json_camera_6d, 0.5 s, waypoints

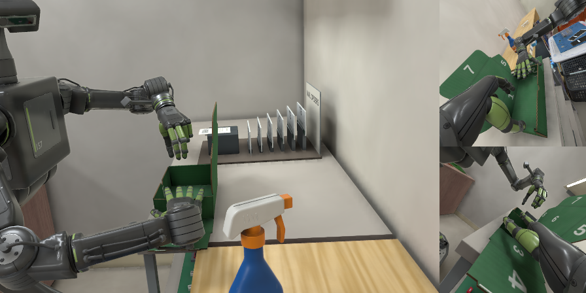R -96 201 946, 0 68 74, -15 -73 67, 50, tips 69 88 86, 35 149 89, 5 156 99, -23 148 93, -50 127 77. L -123 21 1113, 19 98 10, -41 -1 91, 73, tips 15 -2 124, 23 -90 126, 6 -91 125, -10 -40 66, -21 -39 59. Base. Camera 1272, -7 -95 -29
{"right": {"position": [-0.096, 0.201, 0.946], "rotation": [-0.989, 0.108, -0.103, -0.149, -0.728, 0.669], "gripper": 0.050, "thumb": [0.069, 0.088, 0.086], "index": [0.035, 0.149, 0.089], "middle": [0.005, 0.156, 0.099], "ring": [-0.023, 0.148, 0.093], "little": [-0.050, 0.127, 0.077]}, "left": {"position": [-0.123, 0.021, 1.113], "rotation": [-0.889, 0.216, -0.402, -0.414, -0.007, 0.910], "gripper": 0.073, "thumb": [0.015, -0.002, 0.124], "index": [0.023, -0.090, 0.126], "middle": [0.006, -0.091, 0.125], "ring": [-0.010, -0.040, 0.066], "little": [-0.021, -0.039, 0.059]}, "base": [0.000, 0.000, 0.000]}

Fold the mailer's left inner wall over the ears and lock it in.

{"right": {"position": [-0.096, 0.209, 0.948], "rotation": [-0.991, 0.081, -0.108, -0.133, -0.720, 0.681], "gripper": 0.049, "thumb": [0.069, 0.087, 0.087], "index": [0.036, 0.150, 0.086], "middle": [0.005, 0.157, 0.098], "ring": [-0.023, 0.148, 0.093], "little": [-0.053, 0.125, 0.078]}, "left": {"position": [-0.112, 0.049, 1.085], "rotation": [-0.747, 0.239, -0.621, -0.637, 0.012, 0.771], "gripper": 0.073, "thumb": [0.015, -0.002, 0.124], "index": [0.024, -0.090, 0.126], "middle": [0.006, -0.090, 0.125], "ring": [-0.010, -0.040, 0.065], "little": [-0.022, -0.039, 0.059]}, "base": [0.000, 0.000, 0.000]}
